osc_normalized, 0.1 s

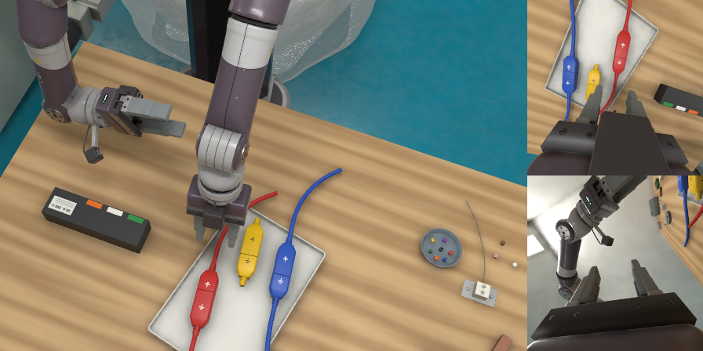R 467 5 201, 15 95 26, -12 28 -95, 56. L 632 121 133, 24 0 -97, -4 -100 -1, 45. Camera 1017 211 1163, -44 -3 -90, -17 98 5

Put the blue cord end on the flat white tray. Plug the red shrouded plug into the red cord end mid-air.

done
